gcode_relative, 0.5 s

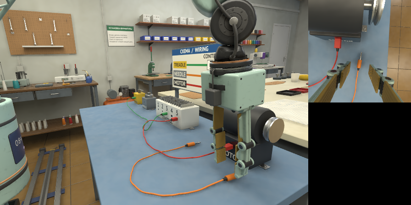R 711 -503 65, 9 0 -100, -7 -100 -1, 60. Camera 358 -787 334, 42 88 -24, 90 -44 -4

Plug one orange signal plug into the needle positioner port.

G91 G1 X2.6 Y2.8 Z-35.5 A0.1 B0.0 C-2.3 S35.9
